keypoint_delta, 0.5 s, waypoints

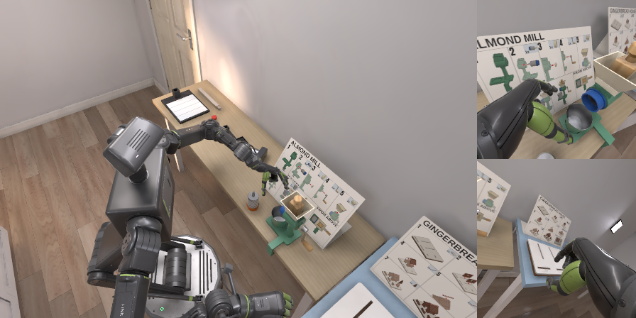R 127 924 228, 47 88 4, 88 -47 7, 22, tips 15 21 124, 15 73 126, 6 43 74, -10 41 66, -22 39 60. L 157 1003 714, 20 78 -60, -94 -2 -34, 95, tips 15 8 124, 24 -102 126, 6 -102 125, -10 -40 66, -22 -39 60. Base. Camera 1166, 0 75 67, 100 0 0

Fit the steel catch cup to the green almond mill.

done
